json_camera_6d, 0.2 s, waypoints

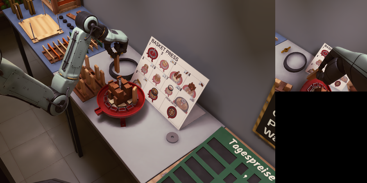R -97 -173 1359, 2 68 74, 85 -39 34, 0, tips 19 41 148, 22 67 150, 8 54 76, -13 52 67. Base. Camera 1103, 0 -70 -72
{"arm": {"position": [-0.097, -0.173, 1.359], "rotation": [-0.519, -0.623, 0.585, 0.854, -0.393, 0.340], "gripper": 0.000, "thumb": [0.019, 0.041, 0.148], "index": [0.022, 0.067, 0.150], "middle": [0.008, 0.054, 0.076], "ring": [-0.013, 0.052, 0.067]}, "base": [0.000, 0.000, 0.000]}

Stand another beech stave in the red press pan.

{"arm": {"position": [-0.018, -0.110, 1.340], "rotation": [-0.518, -0.618, 0.591, 0.855, -0.392, 0.339], "gripper": 0.001, "thumb": [0.021, 0.053, 0.144], "index": [0.024, 0.056, 0.146], "middle": [0.008, 0.054, 0.076], "ring": [-0.013, 0.052, 0.067]}, "base": [0.000, 0.000, 0.000]}
